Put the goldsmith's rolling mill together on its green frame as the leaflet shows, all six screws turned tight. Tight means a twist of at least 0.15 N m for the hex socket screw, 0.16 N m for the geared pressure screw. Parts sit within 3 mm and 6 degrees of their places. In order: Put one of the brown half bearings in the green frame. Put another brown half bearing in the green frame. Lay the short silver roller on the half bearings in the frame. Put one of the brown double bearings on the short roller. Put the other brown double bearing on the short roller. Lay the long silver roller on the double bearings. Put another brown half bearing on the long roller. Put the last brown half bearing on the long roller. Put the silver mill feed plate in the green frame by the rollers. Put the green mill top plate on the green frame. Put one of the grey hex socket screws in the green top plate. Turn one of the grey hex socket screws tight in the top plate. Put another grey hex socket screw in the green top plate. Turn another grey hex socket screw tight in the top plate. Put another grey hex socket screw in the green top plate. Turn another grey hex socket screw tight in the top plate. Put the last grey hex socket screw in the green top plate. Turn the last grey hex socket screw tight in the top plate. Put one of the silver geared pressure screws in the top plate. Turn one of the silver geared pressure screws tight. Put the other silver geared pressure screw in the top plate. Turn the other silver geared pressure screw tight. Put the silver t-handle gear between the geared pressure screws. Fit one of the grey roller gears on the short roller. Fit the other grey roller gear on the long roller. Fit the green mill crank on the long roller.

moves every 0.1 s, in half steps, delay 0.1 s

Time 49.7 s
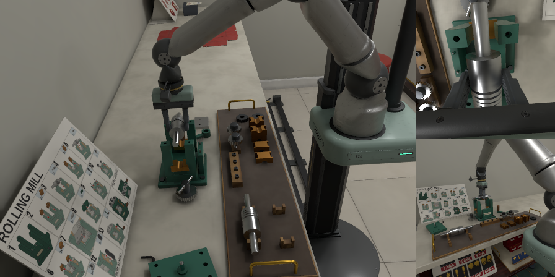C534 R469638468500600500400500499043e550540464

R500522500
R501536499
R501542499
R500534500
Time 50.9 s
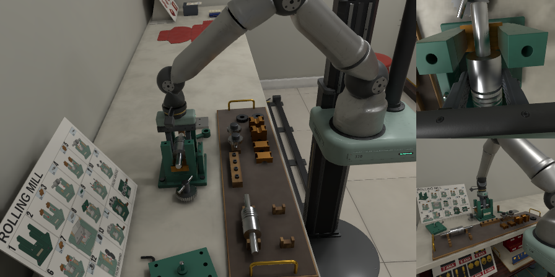C534 R469658468500600499400500499043e543547463

R501504499
R501498499
hold
R500494500
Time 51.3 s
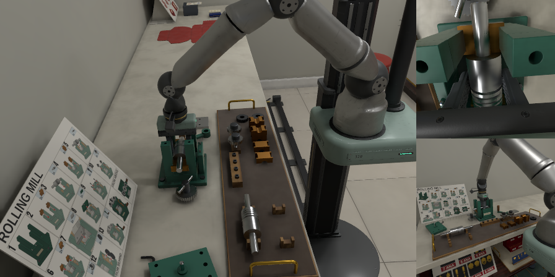C534 R469661468500600500400500499043e542548463

hold
R500500500500500500510
R500500500500500500507
hold
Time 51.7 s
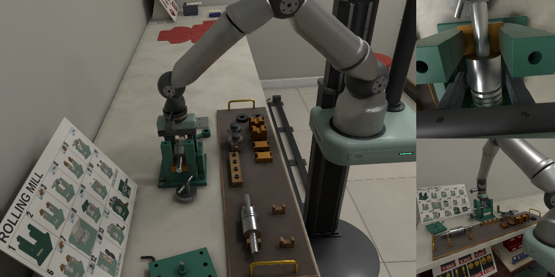C534 R469661468500600500400500499053e541548463

hold
hold
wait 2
R501492501
R500480500
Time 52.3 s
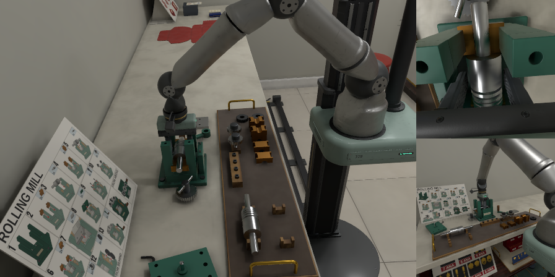C534 R469661468500600500400500499050e541548463

R500462500
R501450499
R500442500
R501438501
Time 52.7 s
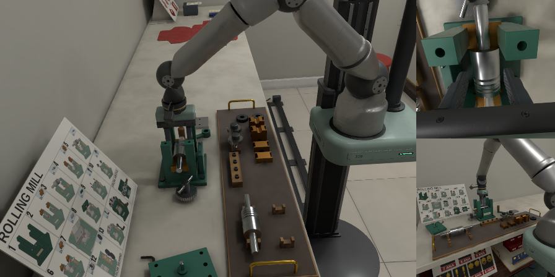C534 R469652468500600500400500499050e545545463

R507440504500506500500
R518444510500512500500
R538454522500526500500e542468501
R559466535500540500500
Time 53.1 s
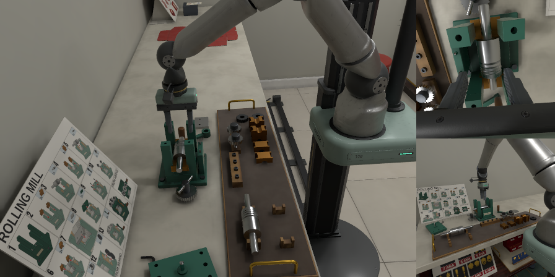C534 R472639470499600500400499506050e551539465

R576482543500548500500
R583498551500554497500
R586512551500556497500
R584522549500556500500
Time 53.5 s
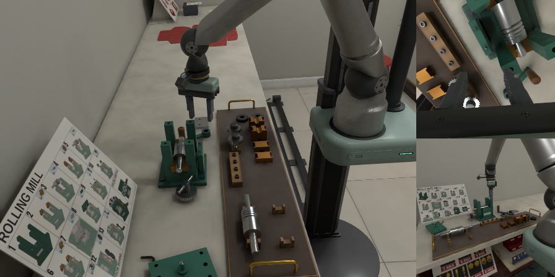C534 R489636480500600500410500543050e563530467

R584530549500556500500
R581536546501556499500
R579542546500556497500
R577546545499556499500
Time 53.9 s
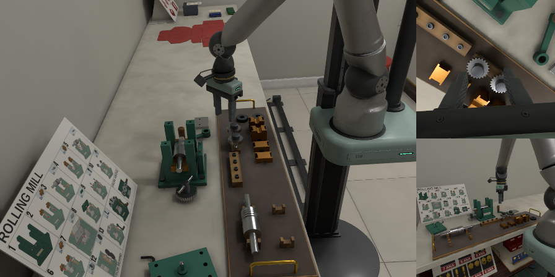C534 R507643490499600500436500577050e572526470

R577548545500556500500
R576550543501556499500
R573550543501554499500
R566546539501548499500
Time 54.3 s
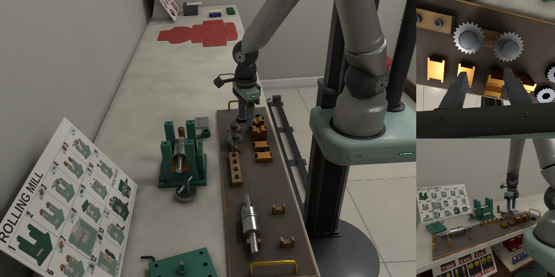C534 R524654500500600500474500597050e574525472

R551534529500536500500
R532522519500524500500
R517510509500512500500
hold
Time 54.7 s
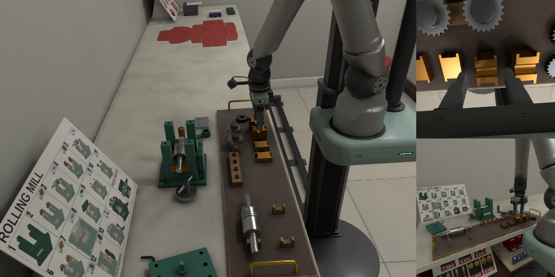C534 R534661506499600500499500600050e571526475

hold
hold
hold
R499510501
R499522501
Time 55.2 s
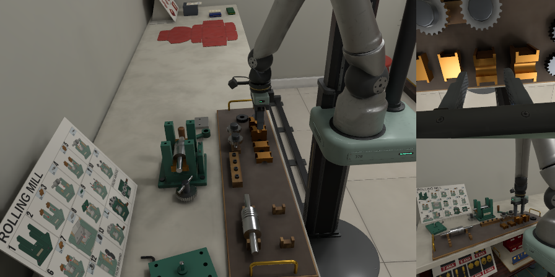C534 R534661506499600500499500600050e571526475

R499532501
R500536500
R500528500
R501516499
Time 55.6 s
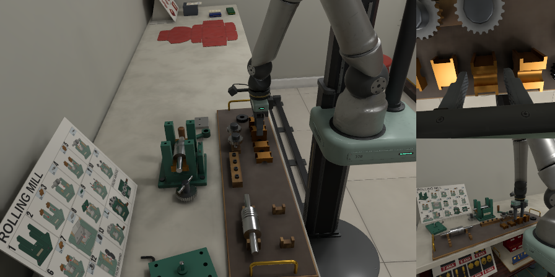C534 R534668506500600500499500600050e564529476

R500506500500500500500
R500502500
hold
hold
R500500500500500500460
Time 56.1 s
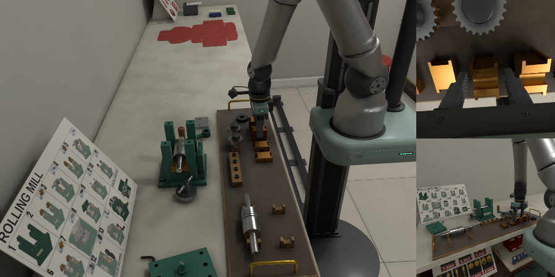C534 R534670506500600500499500600050e562530477

R500500500500500500460
R500500500500500500460
R500500500500500500490
R500494500500500500490
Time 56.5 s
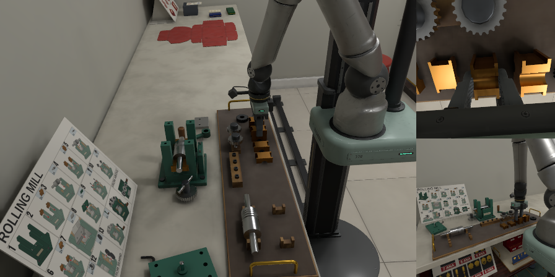C534 R534670506500600500499500600033e562530477

R499482499500500500490
R490458493
R479432484
R466418474
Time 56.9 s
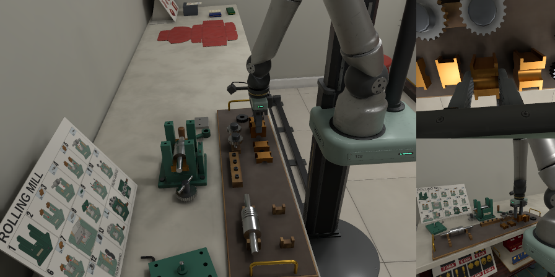C534 R532663505500600500499500600033e566528475

R452418463
R440426455
R434436450
R431442447
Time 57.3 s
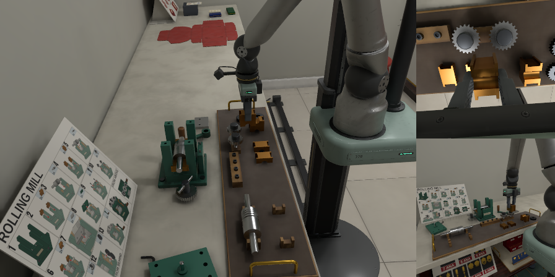C534 R521647496500600500499500600033e579523471

R429448444
R426452441
R424458440
R422464440
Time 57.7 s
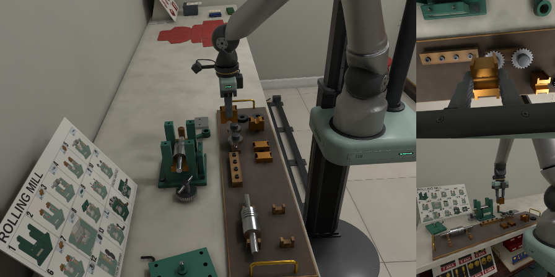C534 R505636484500600500499500600033e578524466

R420470438
R420476438e455532454
R419482437
R417492435
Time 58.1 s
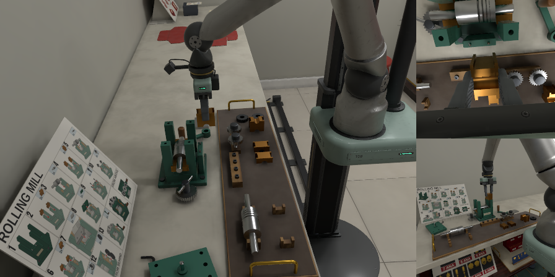C534 R488630470500600500499500600033e569530457

R419502437
R430508445
R450512460
R471508478
